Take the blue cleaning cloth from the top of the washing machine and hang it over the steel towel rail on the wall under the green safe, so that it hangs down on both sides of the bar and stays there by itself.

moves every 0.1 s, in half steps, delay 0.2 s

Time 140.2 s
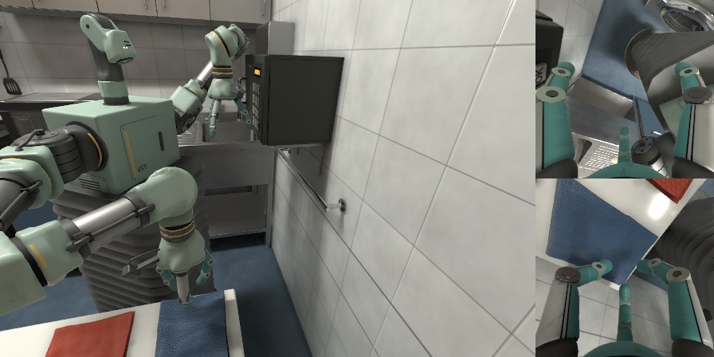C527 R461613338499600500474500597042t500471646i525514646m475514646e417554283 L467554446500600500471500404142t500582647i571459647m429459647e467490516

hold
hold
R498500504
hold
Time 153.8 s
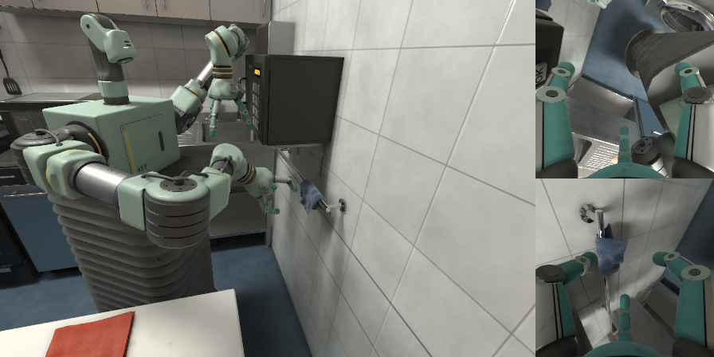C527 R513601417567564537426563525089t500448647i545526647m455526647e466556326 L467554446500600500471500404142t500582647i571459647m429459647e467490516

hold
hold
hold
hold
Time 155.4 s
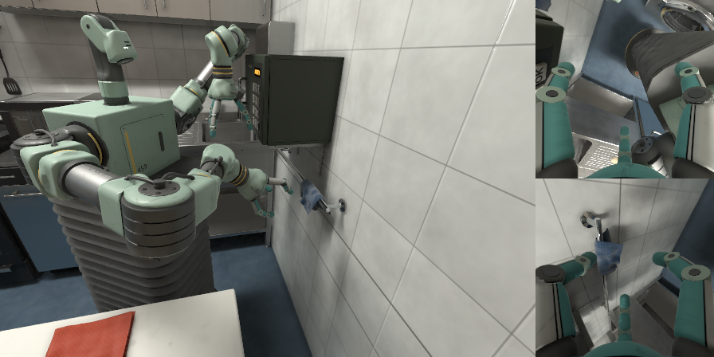C527 R510600412567564537426563525089t500448647i545526647m455526647e463554321 L467554446500600500471500404142t500582647i571459647m429459647e467490516

hold
hold
hold
hold
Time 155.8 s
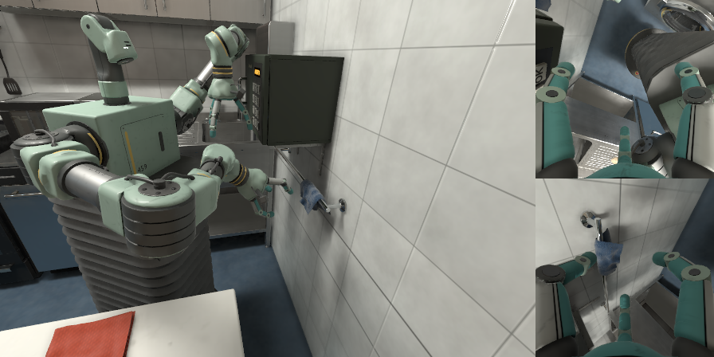C527 R510600412567564537426563525089t500448647i545526647m455526647e463554321 L467554446500600500471500404142t500582647i571459647m429459647e467490516

done
